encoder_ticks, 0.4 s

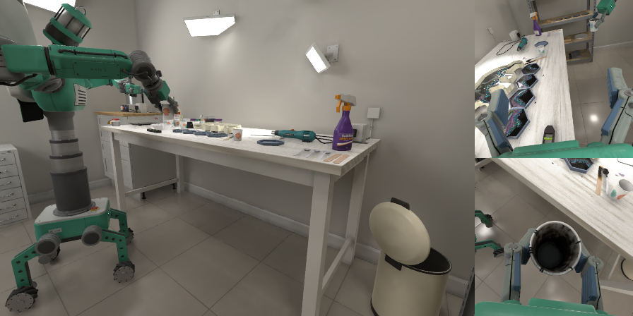R joints 124 92 59 102 -52 -59 126, 476 -495 956, 45 62 -64, 81 -59 0, 42. L joints 122 60 57 142 -6 16 106, 412 94 1054, 48 -86 -19, -87 -49 2, 116. Torso joints 235. Base. Camera 337 -1442 974, 41 88 -23, 91 -42 1
3453,3097,2724,3205,1452,1378,3480,42,3432,2733,2699,3669,1981,2234,3256,116,235,0,0,2048

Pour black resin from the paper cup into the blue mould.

3453,3096,2723,3207,1451,1381,3482,42,3432,2733,2699,3669,1981,2234,3256,116,235,0,0,2048
